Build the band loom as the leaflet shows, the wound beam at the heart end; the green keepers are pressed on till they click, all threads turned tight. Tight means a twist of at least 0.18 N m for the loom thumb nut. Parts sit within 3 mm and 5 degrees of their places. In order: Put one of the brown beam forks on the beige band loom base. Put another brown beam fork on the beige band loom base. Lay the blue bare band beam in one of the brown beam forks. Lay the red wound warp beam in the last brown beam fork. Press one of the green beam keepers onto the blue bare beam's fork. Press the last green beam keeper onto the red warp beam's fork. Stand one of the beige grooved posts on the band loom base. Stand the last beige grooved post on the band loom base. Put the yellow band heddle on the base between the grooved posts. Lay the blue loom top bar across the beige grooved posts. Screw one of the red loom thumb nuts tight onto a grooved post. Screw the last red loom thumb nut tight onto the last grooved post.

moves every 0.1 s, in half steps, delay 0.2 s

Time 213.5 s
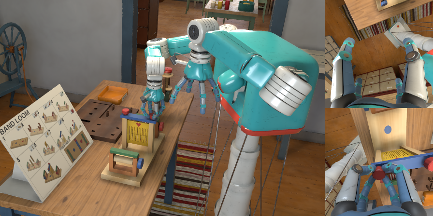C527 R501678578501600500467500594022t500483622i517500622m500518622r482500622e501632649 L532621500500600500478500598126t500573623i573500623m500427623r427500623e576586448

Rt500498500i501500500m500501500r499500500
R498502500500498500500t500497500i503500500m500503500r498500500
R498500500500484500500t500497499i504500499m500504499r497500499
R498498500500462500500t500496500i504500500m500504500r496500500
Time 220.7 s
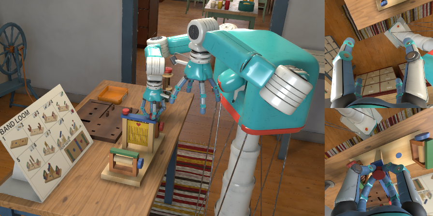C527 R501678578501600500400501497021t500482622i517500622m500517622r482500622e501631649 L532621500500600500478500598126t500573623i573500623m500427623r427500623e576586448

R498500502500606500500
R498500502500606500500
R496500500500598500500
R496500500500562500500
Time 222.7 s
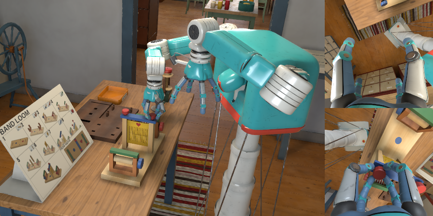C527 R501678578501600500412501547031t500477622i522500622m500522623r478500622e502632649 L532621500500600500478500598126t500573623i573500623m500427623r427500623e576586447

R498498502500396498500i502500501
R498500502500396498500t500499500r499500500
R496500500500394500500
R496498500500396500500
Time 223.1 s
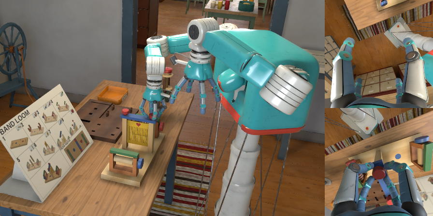C527 R501678578501600500404501471035t500476623i524500623m500524623r476500623e501629649 L532621500500600500478500598126t500573623i573500623m500427623r427500623e576586448

R496498500500396500500
R496500502500396500500
R498500502500396500500e497480506
R498498500500394498500
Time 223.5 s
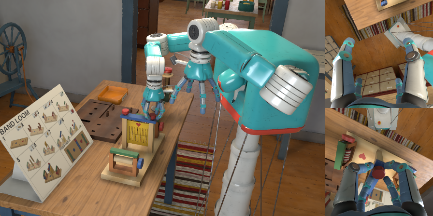C527 R501678578501600500445501417036t500475623i525500623m500524623r475500623e501626649 L532621500500600500478500598126t500573623i573500623m500427623r427500623e576586448

R498498500500394498500
R496500500498396500500m500501501
R496498500498396500500
R496498502500394500500
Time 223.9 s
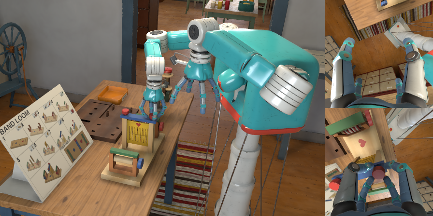C527 R501678578501600500530500405036t500475623i525500623m500524623r475500623e500623649 L532621500500600500478500598126t500573623i573500623m500427623r427500623e576586447

R498500502500394500500
R498500502500396500500
R496498500500396500500
R496498500500394500500
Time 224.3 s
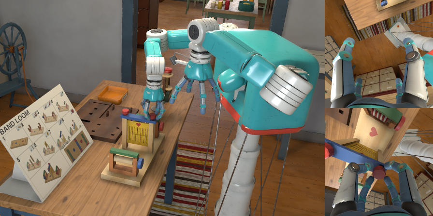C527 R501678578501600500584499445037t500475623i525500623m500526624r475500623e500622650 L532621500500600500478500598126t500573623i573500623m500427623r427500623e576586447

R498500500500394500500
R498500502500396500500
R496498502500396500500e498484504
R496498502500394500500
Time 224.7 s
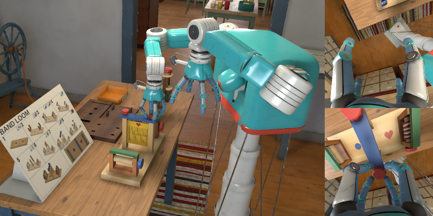C527 R501678578501600500595499530037t500475623i525500623m500526624r475500623e500620649 L532621500500600500478500598126t500573623i573500623m500427623r427500623e576586447

R498498500500394498500
R498500500500402498500
R496500500498440500500
R496500502498478500500
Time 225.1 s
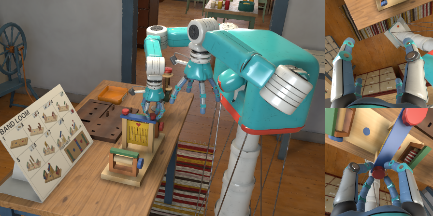C527 R501678578501600500546499589037t500475623i525500623m500526624r475500623e499618649 L532621500500600500478500598126t500573623i573500623m500427623r427500623e576586447

R498498502500496500500
R498498500
Rt500504500i496500500m500495500r504500500
Rt500505500i495500500m500494500r505500500
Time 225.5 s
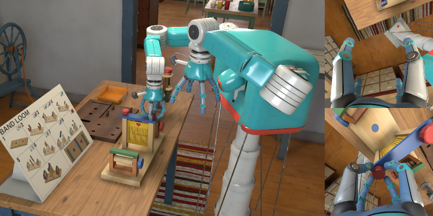C527 R501678578501600500520500598037t500475623i525500623m500526624r475500623e499618650 L532621500500600500478500598126t500573623i573500623m500427623r427500623e576586447

Rt500505500i495500500m500494500
Ri498500500m500497499
Rt500508496i487500494m500487494r512500495
Rt500516492i476500487m500476487r523500488
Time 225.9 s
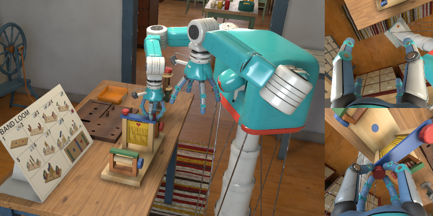C527 R501678578501600500520500598028t500479623i521500623m500521624r479500623e499618649 L532621500500600500478500598126t500573623i573500623m500427623r427500623e576586447

R496500502500504500500t500520488i471500481m500470481r528500482
R496498500500524500500i472500482r528500482
R498500500500548500500t500519489i473500483r527500483
R498500500500574500500
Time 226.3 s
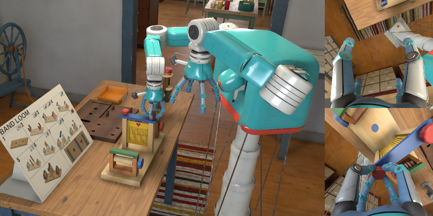C527 R501678578501600500520500598023t500482622i518500622m500518622r482500622e499618649 L532621500500600500478500598126t500573623i573500623m500427623r427500623e576586447

R498500502500594500500t500519489i472500482
R496502502500604500500r527500482e500504504
R496502500500606500500
R496502500500604500500
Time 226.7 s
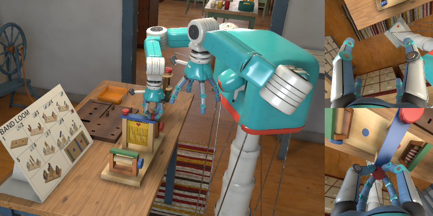C527 R501678578501600500567499575022t500482622i518500622m500518622r482500622e500619649 L532621500500600500478500598126t500573623i573500623m500427623r427500623e576586447

R498502502500604500500
R498502502500606500500
R498502502500606500500e500504504
R496502500500606498500
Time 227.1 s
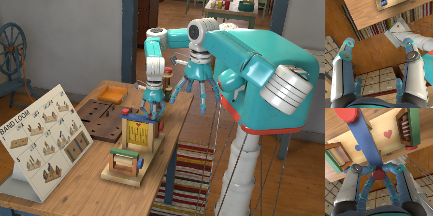C527 R501679578501600500600499505022t500482622i518500622m500518622r482500622e500621649 L532621500500600500478500598126t500573623i573500623m500427623r427500623e576586447

R496500500500606498500
R498502502500606500500m500471481
R498502502500606500500
R498500502500604500500
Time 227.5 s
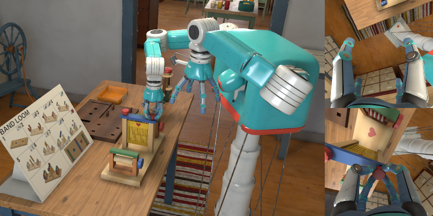C527 R501679578501600500574499433022t500482622i518500622m500518622r483500622e500623649 L532621500500600500478500598126t500573623i573500623m500427623r427500623e576586447

R496500500500604500500
R496502500500606500500e500504502
R498500500500606500500
R498500502500604500500
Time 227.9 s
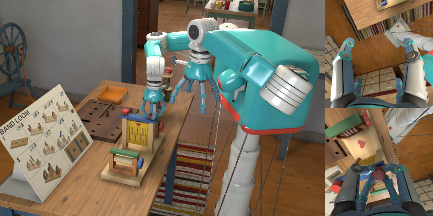C527 R501679578501600500504500400022t500482622i518500622m500517622r483500622e500625650 L532621500500600500478500598126t500573623i573500623m500427623r427500623e576586447

R496500502500606500500
R496500500500606500500
R498500500500606498500
R498500502500606498500
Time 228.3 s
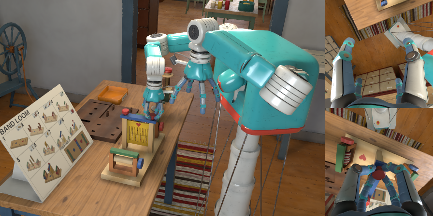C527 R501679578501600500439500421022t500482622i518500622m500517622r483500622e501627650 L532621500500600500478500598126t500573623i573500623m500427623r427500623e576586448

R496500502500604500500
R498500500500604500500
R498500500500604500500
R496500500502606500500
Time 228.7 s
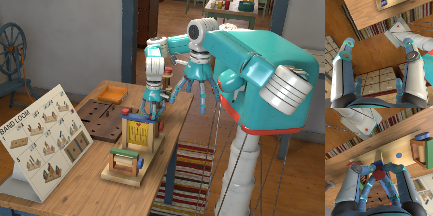C527 R501679578501600500400501497022t500482622i518500622m500517622r483500621e501631650 L532621500500600500478500598126t500573623i573500623m500427623r427500623e576586448

R498500502502606500500e504512500
R498500502500606500500
R498500500500598500500
R498500500500562500500
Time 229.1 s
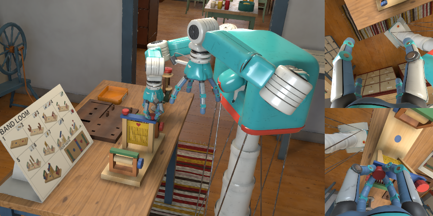C527 R501679578501600500421501562022t500482622i518500622m500517622r483500622e502634649 L532621500500600500478500598126t500573623i573500623m500427623r427500623e576586448

R498500500500522500500
hold
hold
Rt500510495i485500493m500484493r515500493
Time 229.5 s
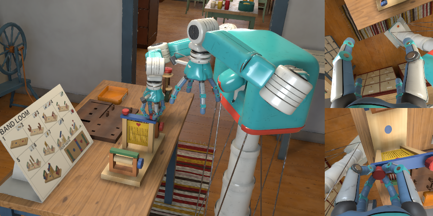C527 R501679578501600500467500594022t500482622i518500622m500517622r483500621e503637648 L532621500500600500478500598126t500573623i573500623m500427623r427500623e576586447

R496500502500498500500t500499500i499500500m500499500r501500500
Rt500498500i501500500m500501500r499500500
R496502500500494500500t500498500i502500500m500502500r498500500
R498500500500474500500t500497500i503500500m500503500r497500500
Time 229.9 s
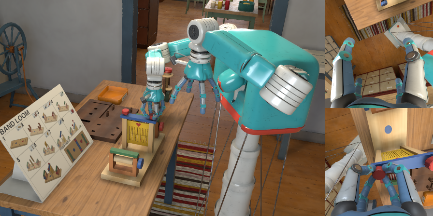C527 R501679578501600500467500594023t500482622i518500622m500518623r482500622e503637649 L532621500500600500478500598126t500573623i573500623m500427623r427500623e576586447

R498498500500452500500
R496496502500424498500t500499500r498500500
R496496502500402498500t500499500i502500500m500503500r498500500
R496498500498394500500t500498500i502500500m500503500r498500500
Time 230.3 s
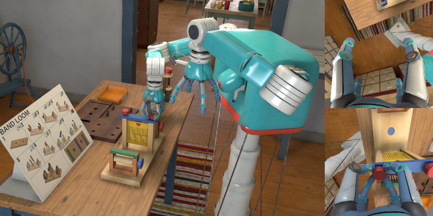C527 R501679578501600500449500586030t500478622i521500623m500521623r479500622e503636649 L532621500500600500478500598126t500573623i573500623m500427623r427500623e576586447

R496498500498392500500t500498501i503500500r497500501e494478503
R496498502500392500500t500498501m500502500
R498498502500392500500
R498498500500392500500
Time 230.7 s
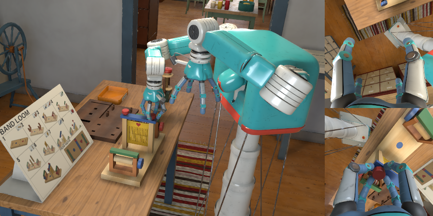C527 R501678578501600500404501527034t500476622i524500623m500524623r477500622e502632649 L532621500500600500478500598126t500573623i573500623m500427623r427500623e576586447

R496500500500392498500
R496500502500392498500
R496498502500390500500
R498498500500390500500e496480502
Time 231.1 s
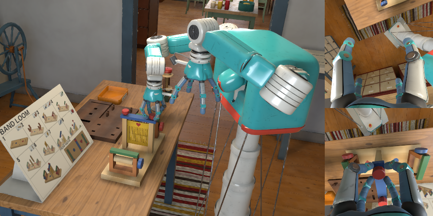C527 R501678578501600500414501448036t500475623i525500623m500525623r475500623e501629649 L532621500500600500478500598126t500573623i573500623m500427623r427500623e576586447

R498498500500392500500
R496500500500392500500
R496500500500392500500
R498498502500390498500
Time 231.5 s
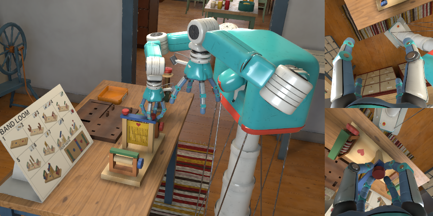C527 R501678578501600500479500402036t500475623i525500623m500525623r475500623e500625650 L532621500500600500478500598126t500573623i573500623m500427623r427500623e576586447

R498498502500390498500
R496500500498392500500
R496500500498392500500
R498498502500392500500
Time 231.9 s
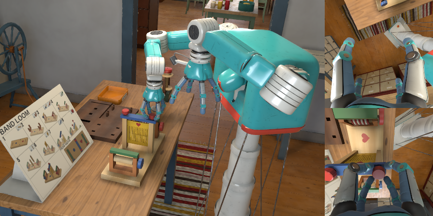C527 R501678578501600500549500413036t500475623i525500623m500525623r475500623e500623650 L532621500500600500478500598126t500573623i573500623m500427623r427500623e576586447

R498498502500392500500
R496500500500392500500e498484500
R496500500500392500500
R496498502500390500500
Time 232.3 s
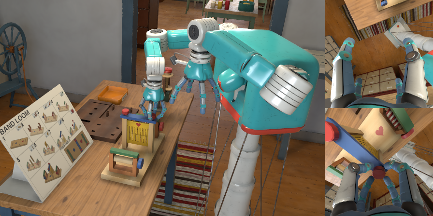C527 R501678578501600500599499486036t500475623i525500623m500525623r475500623e500622650 L532621500500600500478500598126t500573623i573500623m500427623r427500623e576586447

R498498502500398500500
R498498500500438500500
R498500500500478500500
hold
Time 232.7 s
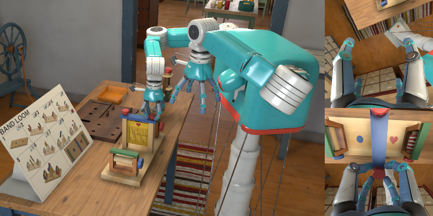C527 R501678578501600500580499560036t500475623i525500623m500525623r475500623e500619649 L532621500500600500478500598126t500573623i573500623m500427623r427500623e576586447

hold
Rt500504500i497500500m500496500r504500500
Rt500505500i496500500r505500500
Rt500505500m500496500r505500500
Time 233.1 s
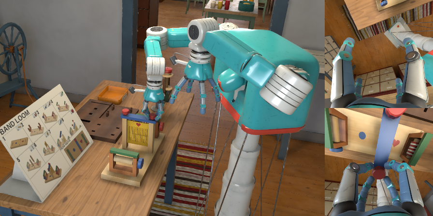C527 R501678578501600500573499568036t500475623i525500623m500525623r475500623e500619649 L532621500500600500478500598126t500573623i573500623m500427623r427500623e576586447

Rt500505500i496500500m500495500r505500500
Rt500503500i496500500
Ri496500500m500496500
Rt500509496i488500495m500487494r513500494
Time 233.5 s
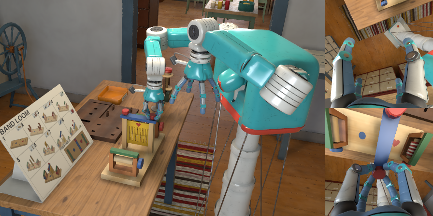C527 R501678578501600500573499568027t500481623i521500623m500521623r480500623e500619649 L532621500500600500478500598126t500573623i573500623m500427623r427500623e576586447

Rt500518490i477500487m500476486r525500485
R496498500498502498500t500519488i475500484m500474483r527500483
R496498500498522498500t500516491i478500488m500478487r522500487
R498500502500548500500t500515492i480500489m500479488r521500488
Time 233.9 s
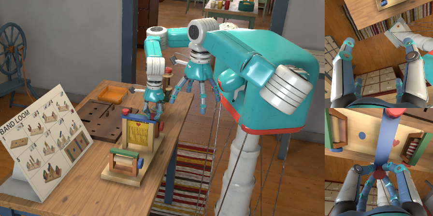C527 R501679578501600500574499568022t500483623i519500622m500518623r483500623e500619649 L532621500500600500478500598126t500573623i573500623m500427623r427500623e576586447

R498500502502572500500t500516491i478500487m500477486r523500486
R498500500500590500500
R496500500500598500500
R498500502500600500500e500502502
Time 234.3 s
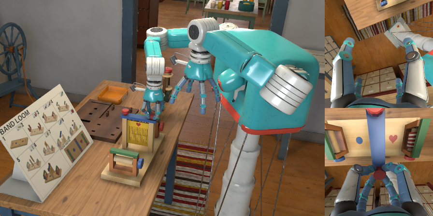C527 R501679578501600500592499540021t500483622i518500622m500518622r484500622e500620650 L532621500500600500478500598126t500573623i573500623m500427623r427500623e576586447

R498500502500602500500
R498500500500600500500
R498500500500600498500
R496500502500602498500
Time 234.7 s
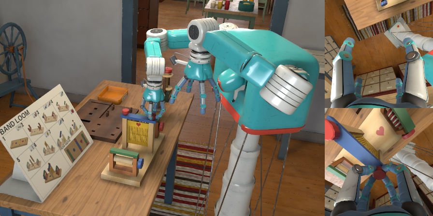C527 R501679578501600500595499467021t500483622i518500622m500518622r484500622e500622650 L532621500500600500478500598126t500573623i573500623m500427623r427500623e576586447

R496500502500602500500
R498500500500600500500e500502502
R498500500500600500500
R498500500500600498500
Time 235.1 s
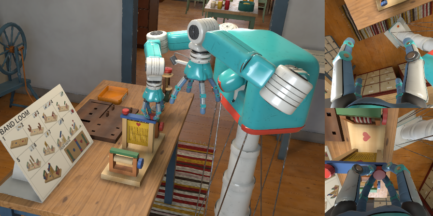C527 R501679578501600500546499411021t500483622i518500622m500518622r484500622e500624650 L532621500500600500478500598126t500573623i573500623m500427623r427500623e576586447

R498500500500602498500
R498500502500602500500
R498500500500600500500
R496500500500600500500
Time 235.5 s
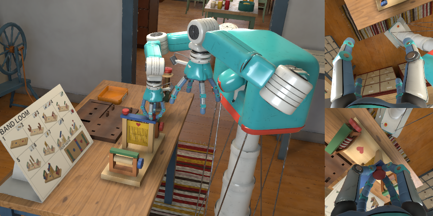C527 R501679578501600500473500404021t500483622i518500622m500518622r484500622e500626650 L532621500500600500478500598126t500573623i573500623m500427623r427500623e576586447

R496500502500600500500
R496500502500602500500
R496500500500602500500
R496500500500598498500t500517490i477500486m500476485r524500485e502508500
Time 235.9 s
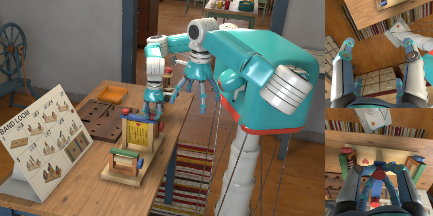C527 R501679578501600500415500448021t500483622i518500622m500518622r484500622e501629650 L532621500500600500478500598126t500573623i573500623m500427623r427500623e576586447

R496500500500584500500
R496500502500564500500
R496500502500546500500
R496500500500534500500t500518489i476499485m500475485r525499484
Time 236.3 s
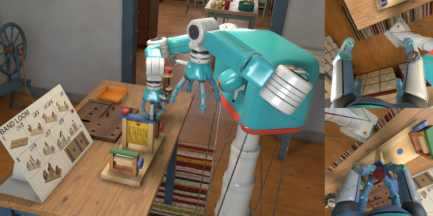C527 R501679578501600500401501515021t500483622i518500622m500517622r484500622e502631649 L532621500500600500478500598126t500573623i573500623m500427623r427500623e576586447

R496500500500520500500i476499485r525499484
Rt500519489i475499485r525499484
Ri475499485m500474484
Rt500520488i474499484r526499483
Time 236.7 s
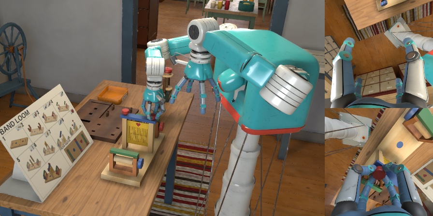C527 R501679578501600500408501539021t500483622i518500622m500517622r484500622e502632649 L532621500500600500478500598126t500573623i573500623m500427623r427500623e576586447

Rt500515492i480499489m500480489r521499488
Rt500505498i493500497m500493497r508500497
Rt500499500i501500500m500501500r499500500
Rt500498500i502500500m500502500r498500500
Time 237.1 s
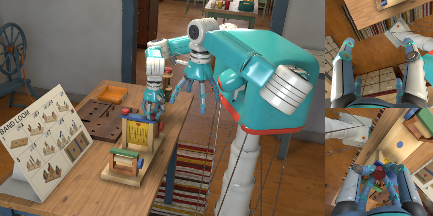C527 R501679578501600500408501539021t500483622i518500622m500518622r484500622e502632649 L532621500500600500478500598126t500573623i573500623m500427623r427500623e576586447

Rt500497500i503500500m500503500r497500500
Rt500497500i503500500m500504500r496500500
Rt500487500i513500501m500512501r486500500
Rt500484500i515500501m500515501r483500500
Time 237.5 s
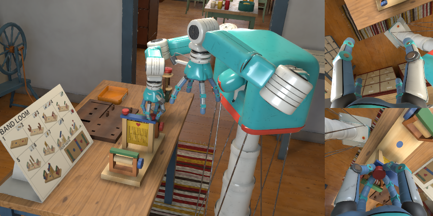C527 R501679578501600500408501539026t500480623i521500622m500520622r481500623e502632649 L532621500500600500478500598126t500573623i573500623m500427623r427500623e576586447

Rt500487500
Rm500508500r492500500
hold
hold
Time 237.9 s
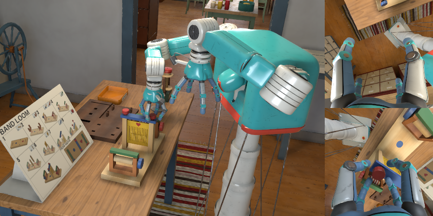C527 R501679578501600500408501540054t500465623i534500623m500533623r467500623e502633649 L532621500500600500478500598126t500573623i573500623m500427623r427500623e576586447

R498496502
R498484502
R498470500
R498456502
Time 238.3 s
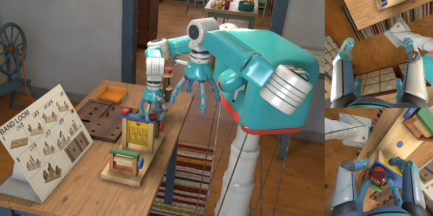C527 R501679578501600500408501540060t500463623i537500623m500536623r464500623e502633649 L532621500500600500478500598126t500573623i573500623m500427623r427500623e576586447

R503444510e491458509
R519444532e489444535
R538450557e493444555
R547458568e498448566
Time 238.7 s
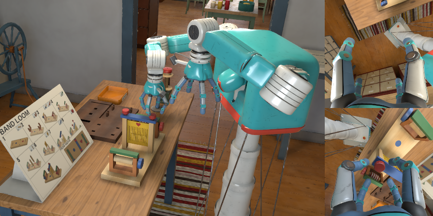C527 R502670578501600500408501540060t500463623i537500623m500536623r464500623e501627650 L532621500500600500478500598126t500573623i573500623m500427623r427500623e576586447

R545464566
R535472551
R524480536
R510490519
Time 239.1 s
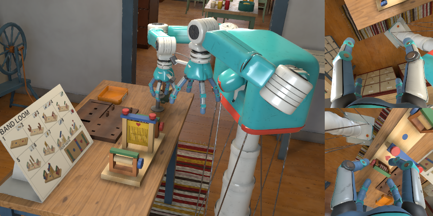C527 R511660591500600500408501540060t500463623i537500623m500536623r464500623e500616662 L532621500500600500478500598126t500573623i573500623m500427623r427500623e576586447

hold
hold
hold
hold
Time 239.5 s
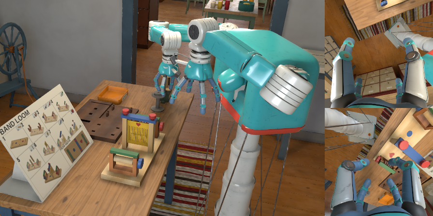C527 R515658596501600500408501540060t500463623i537500623m500536623r464500623e501615666 L532621500500600500478500598126t500573623i573500623m500427623r427500623e576586447

R498498502
hold
hold
hold
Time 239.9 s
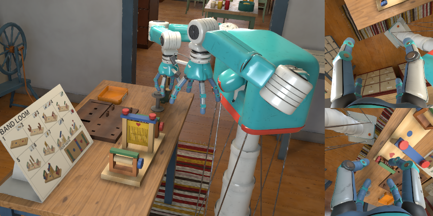C527 R515658596501600500408501540060t500463623i537500623m500536623r464500623e501615666 L532621500500600500478500598126t500573623i573500623m500427623r427500623e576586447

hold
hold
hold
hold
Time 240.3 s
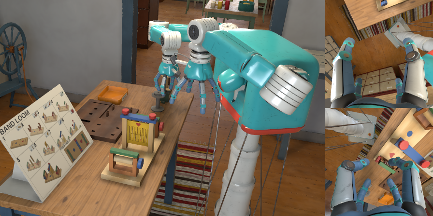C527 R515658596501600500408501540060t500463623i537500623m500536623r464500623e501615666 L532621500500600500478500598126t500573623i573500623m500427623r427500623e576586447

hold
hold
hold
hold
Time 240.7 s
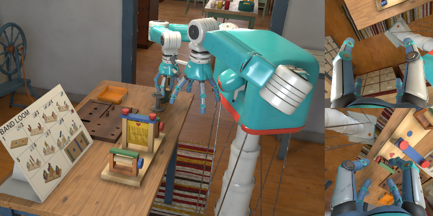C527 R515658596501600500408501540060t500463623i537500623m500536623r464500623e501615666 L532621500500600500478500598126t500573623i573500623m500427623r427500623e576586447

done
